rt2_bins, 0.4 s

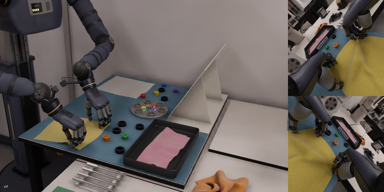R 504 -224 15, 1 -3 -100, 85 52 -1, 2, tips 17 40 123, 21 66 124, 4 47 126, -12 51 122, -28 53 109. L 469 -65 16, -3 2 -100, -98 19 4, 60, tips 15 -9 124, 21 -85 126, 4 -85 125, -13 -84 121, -27 -84 111. Base. Camera 1283 -940 670, -50 76 -41, 83 56 2

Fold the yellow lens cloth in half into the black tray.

0 128 128 128 128 128 128 255 128 128 128 128 128 128 128 128 128 128 128 128 128 128 128 128 128 128 128 128 128 171 128 118 128 128 124 127 128 140 127 128 141 128 128 139 128 128 128 128
